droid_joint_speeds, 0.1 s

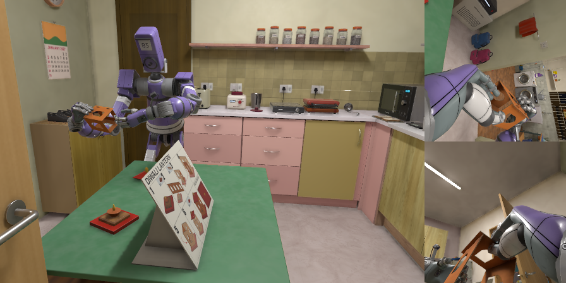R joints 56 12 12 81 120 -55 -51, 622 -173 1090, 41 91 0, 45 -20 87, 0, tips 16 39 124, 21 50 125, 4 50 125, -13 48 121. L joints 102 22 -67 48 138 -61 39, 647 -16 1081, -40 -91 5, -78 37 51, 33, tips 15 -23 124, 21 -71 125, 4 -71 125, -12 -71 122. Torso joints 413. Base. Camera 1916 537 1303, -96 -8 -25, -9 100 2

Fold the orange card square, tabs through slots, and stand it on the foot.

[0.00, 0.01, 0.01, 0.00, 0.01, -0.01, 0.00, 1.00, 0.000, 0.000, 0.000, 0.000, 0.000, 0.000, 0.000, 0.000, 0.000, 0.000, 0.000, 0.000, 0.00, 0.00, -0.01, 0.02, -0.01, 0.02, 0.01, 0.66, 0.000, 0.000, 0.000, 0.000, 0.000, 0.000, 0.000, 0.000, 0.000, 0.000, 0.000, 0.000, 0.000, 0.032, -0.133, 0.12]
